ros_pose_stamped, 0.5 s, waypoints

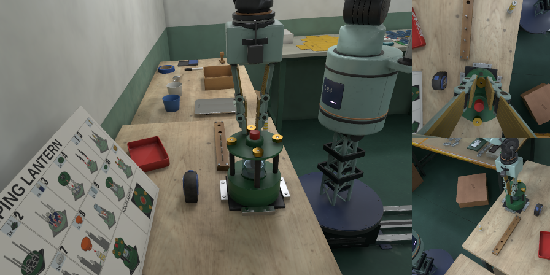R 738 396 180, 0 0 -100, -93 36 0, 23. Base. Camera 1049 998 525, -26 -83 -49, -94 33 -6
pose: {position: {x: 0.7375, y: 0.3961, z: 0.1796}, orientation: {x: -0.564, y: 0.826, z: -0.001, w: 0.000}}
gripper: {position: 0.0229}
base: {forward: 0.0000, left: 0.0000, turn_left: 0.000}

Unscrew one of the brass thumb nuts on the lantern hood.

pose: {position: {x: 0.7374, y: 0.3961, z: 0.1796}, orientation: {x: -0.832, y: 0.554, z: 0.000, w: 0.001}}
gripper: {position: 0.0000}
